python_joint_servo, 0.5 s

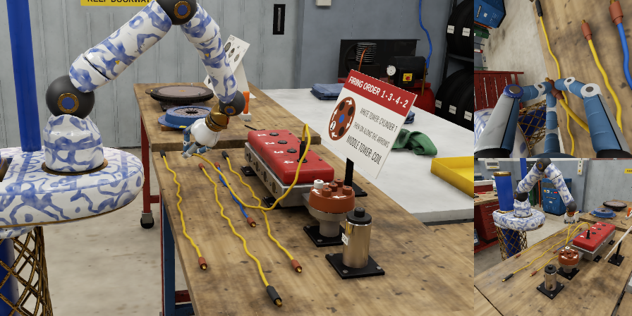R joints 3 43 19 111 35 51 40, 378 238 916, -41 56 -72, 42 -59 -69, 10, tips 0 -11 143, 13 4 144, -13 4 145. Torso joints 582. Base. Camera 150 -1378 1437, 22 92 -31, 97 -22 2
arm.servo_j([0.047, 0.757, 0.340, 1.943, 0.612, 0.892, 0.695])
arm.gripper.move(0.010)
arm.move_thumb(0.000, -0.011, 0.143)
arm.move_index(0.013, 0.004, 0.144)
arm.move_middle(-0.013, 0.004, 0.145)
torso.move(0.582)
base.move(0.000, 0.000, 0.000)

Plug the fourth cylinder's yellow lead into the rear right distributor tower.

arm.servo_j([0.097, 0.553, 0.258, 1.984, 0.317, 1.092, 0.553])
arm.gripper.move(0.000)
arm.move_thumb(0.000, -0.007, 0.141)
arm.move_index(0.001, 0.001, 0.138)
arm.move_middle(0.000, 0.000, 0.138)
